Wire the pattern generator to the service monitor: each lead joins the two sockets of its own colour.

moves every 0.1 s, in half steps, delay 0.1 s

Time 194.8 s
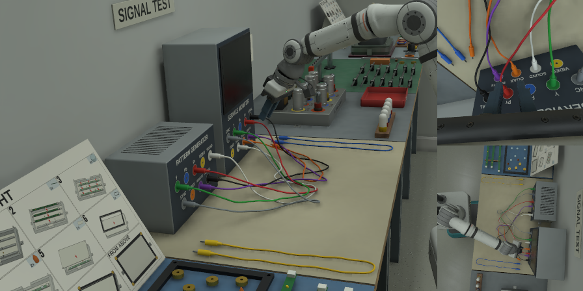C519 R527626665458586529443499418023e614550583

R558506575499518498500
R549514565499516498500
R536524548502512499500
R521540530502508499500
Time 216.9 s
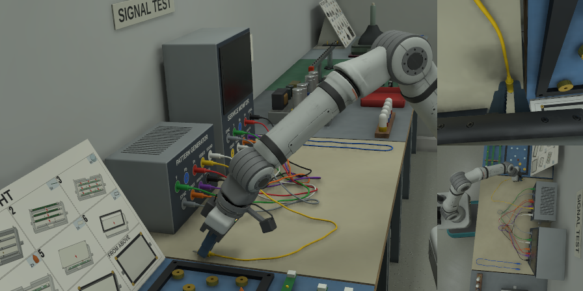C519 R482657522454586520461500408011e587560534

R503452512
R504432524
R511418540
R515412556
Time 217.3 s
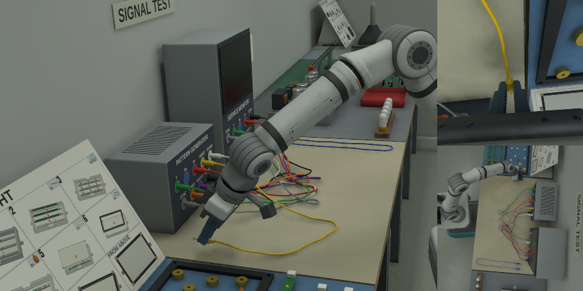C519 R483648524454586519461500408011e591557536

R518414572
R520422580
R523444589
R526466601502498499500
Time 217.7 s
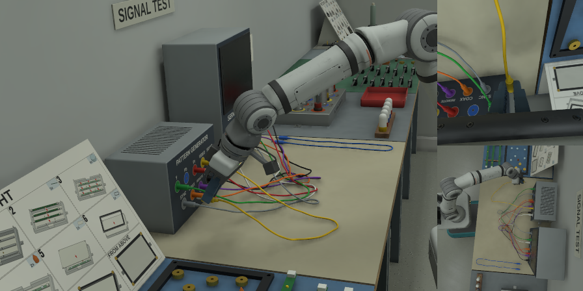C519 R486631538453586519461500408011e601551544

R525486607
R527496611
R527500611
R527498611501498502500
